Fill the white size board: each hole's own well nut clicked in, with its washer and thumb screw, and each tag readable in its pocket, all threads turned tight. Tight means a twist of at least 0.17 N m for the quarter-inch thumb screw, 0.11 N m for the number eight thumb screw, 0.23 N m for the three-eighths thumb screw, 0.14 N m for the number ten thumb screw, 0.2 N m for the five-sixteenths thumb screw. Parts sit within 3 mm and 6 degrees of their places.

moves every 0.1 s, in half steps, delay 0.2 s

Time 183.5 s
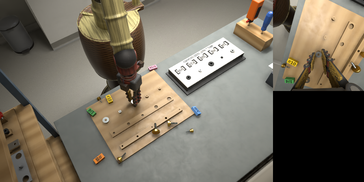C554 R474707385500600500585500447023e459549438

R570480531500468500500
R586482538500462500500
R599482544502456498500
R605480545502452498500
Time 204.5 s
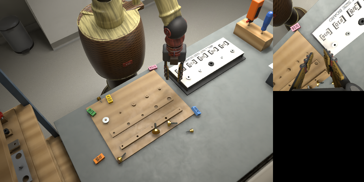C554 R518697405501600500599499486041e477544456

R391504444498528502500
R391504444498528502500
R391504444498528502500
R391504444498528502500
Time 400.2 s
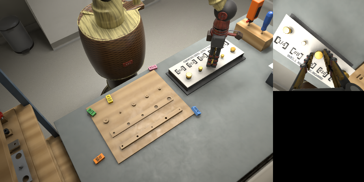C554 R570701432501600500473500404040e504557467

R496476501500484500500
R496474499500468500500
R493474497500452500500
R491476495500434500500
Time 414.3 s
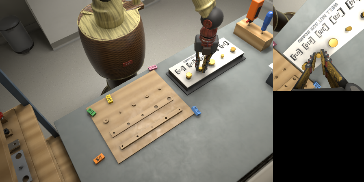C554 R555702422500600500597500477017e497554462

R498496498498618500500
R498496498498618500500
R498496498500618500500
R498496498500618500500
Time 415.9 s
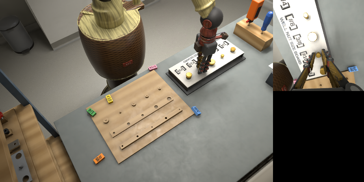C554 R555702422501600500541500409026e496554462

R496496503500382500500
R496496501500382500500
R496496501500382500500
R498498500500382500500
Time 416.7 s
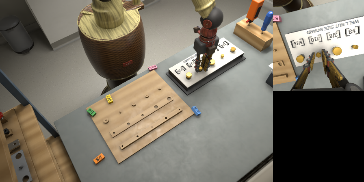C554 R555702422500600500588500548026e497554462

R496498501500382500500
R496496503500382500500
R498496502500382498500
R498496500500382498500
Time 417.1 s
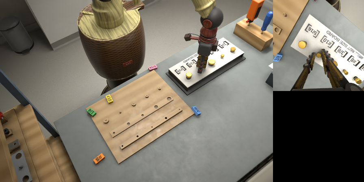C554 R555702422500600500524500597026e497554462

R498496500500382500500
R498496500500382500500
R498496500500382500500
R496498501500382500500
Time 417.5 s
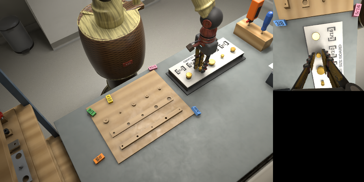C554 R555702422500600500445500583026e496554462

R496498501500380500500
R496496503500380500500
R498496502500382498500
R498496502500382498500
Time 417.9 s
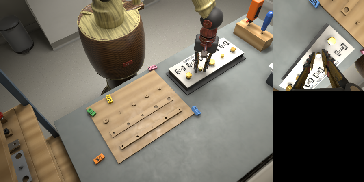C554 R555702422500600500401500515026e497554462

R496496501500388500474
R496496501500420500500
R498496500500458500500
R498498500
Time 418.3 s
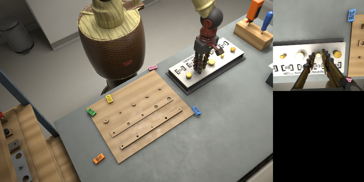C554 R555702422500600500419500441026e496554462

hold
hold
hold
hold
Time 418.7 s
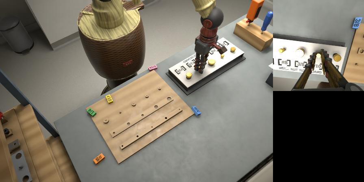C554 R555702422500600500426500433018e497554462

hold
R496498501500544500500
R496498501500590500500
R496498501500616500500
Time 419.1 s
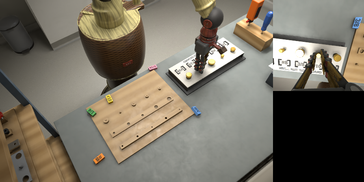C554 R555702422500600500425500434017e497554462

R496498501500618500500
R496498501500618500500
R496498503500618500500
R498498502500618500500
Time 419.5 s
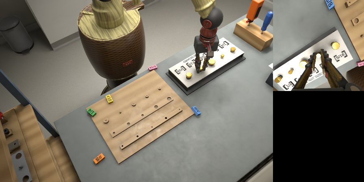C554 R555702422500600500400500507017e496554462

R498496502500618500500
R498496502500620500500
R498496500500620500500
R498496500500618500500
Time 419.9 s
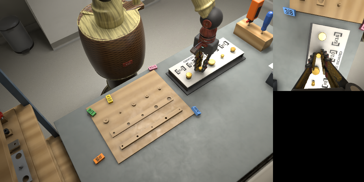C554 R555702422500600500437500578017e496554462

R498496500500618500500
R500496500500618498500
R500496500500618498500
R500496500500618498500
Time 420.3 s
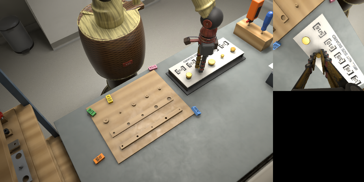C554 R555702422500600500515500599017e497554462

R500496500500618500500
R500496500500618500500
R500496498500618500500
R500496498498620498500
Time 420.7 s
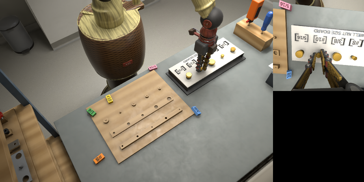C554 R555702422500600500582500557017e497554462

R500496498498620498500
R498496498498618500500
R498496498500618500500
R498496498500618500500
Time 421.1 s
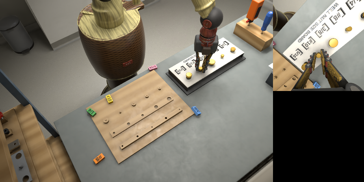C554 R555702422500600500597500478017e497554462

R498496498498618500500
R498496498498618500500
R498496498498618500500
R498496498500618500500
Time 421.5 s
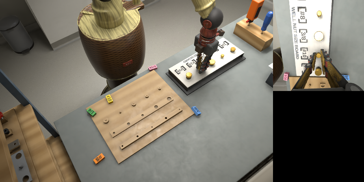C554 R555702422500600500550500413017e497554462

R498496498500612500510
R496496499498580500509
R496496499498542500500
R496496499500514500500
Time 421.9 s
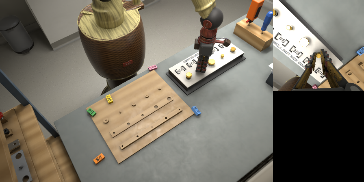C554 R555702422500600501474501404017e497554462

R498496500500496500500
R498496502500454500500
R498496502500412500500
R496496503500386500500
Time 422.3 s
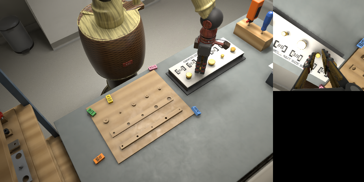C554 R555702422500600500467500406026e497554462

R496496501500382498500
R496496501500382498500
R498496500500382500500
R498496502500380500500
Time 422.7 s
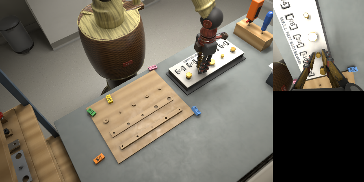C554 R555702422500600500542500409026e497554462

R498496502500382500500
R496496501500382500500
R496496501500382500500
R498498500500382500500
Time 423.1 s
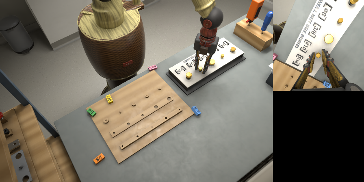C554 R555702422500600500595500469026e497554462

R498498500500382500500
R498498500500382500500
R496496501500382500500
R496496501500382500500
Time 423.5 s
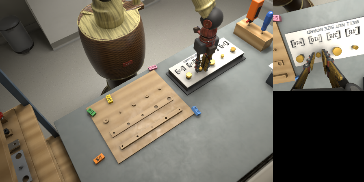C554 R555702422500600500587500549026e497554462

R496496501500380500500
R498496500500380500500
R498496500500382500500
R498496502500382500500
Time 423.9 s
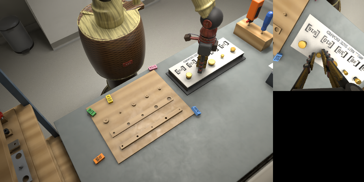C554 R555702422500600500522500597026e497554462

R496496503500382500500
R496496503500382500500
R498496500500382500500
R498498500500382500500
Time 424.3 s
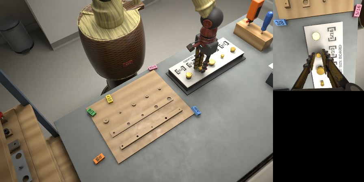C554 R555702422500600500444500583026e497554462

R498498500500382498500
R496496501500382498500
R496496501500382500500
R498496500500380500500
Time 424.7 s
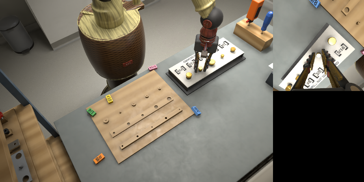C554 R555702422500600500401500515026e497554462

R498496502500388500474
R498496500500420500500
R496496503500458500500
R498498500
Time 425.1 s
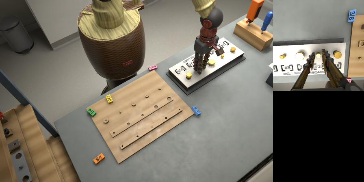C554 R555702422500600500420500440026e497554462

R498498500500496500500
hold
Re512494488
hold
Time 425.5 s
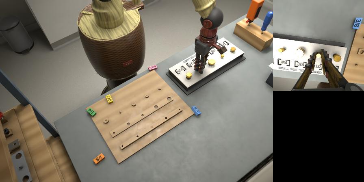C554 R555702422500600500427500432018e497554462

hold
hold
hold
hold
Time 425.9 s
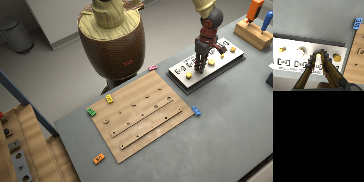C554 R555702422500600500427500432017e497554462

R496496501500546500500
R496496501500592500500
R496496501500618500500
R496496501500618500500
R496496501500618500500
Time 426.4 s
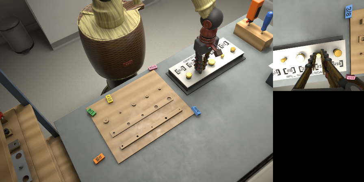C554 R555702422500600500406500466017e497554461

R496496503500618500500
R498496502500618500500
R498496502500618500500
R498496502500620500500
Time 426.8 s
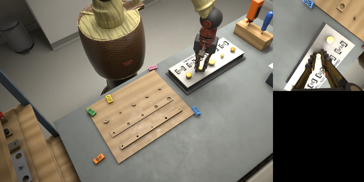C554 R555702422501600500411501545017e497554462

R498496500502620500500
R498496500502620500500
R498496500500618500500
R498496500500618500500
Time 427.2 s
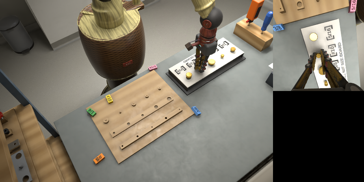C554 R555702422500600500473500596017e497554462

R500496500500618500500
R500496500500620498500
R500496500500620498500
R500496500500618498500
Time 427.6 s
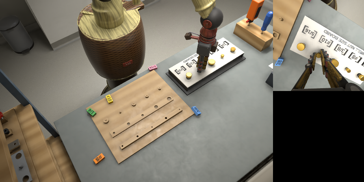C554 R555702422500600500553500585017e497554462

R500496500500618500500
R500496500500618500500
R498496498500620500500
R498496498498620498500
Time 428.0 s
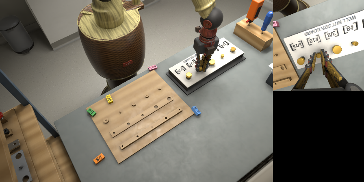C554 R555702422500600500598500519016e497554461

R498496498498618500500
R498496498498618500500
R498494498500618500500
R498494498500618498500
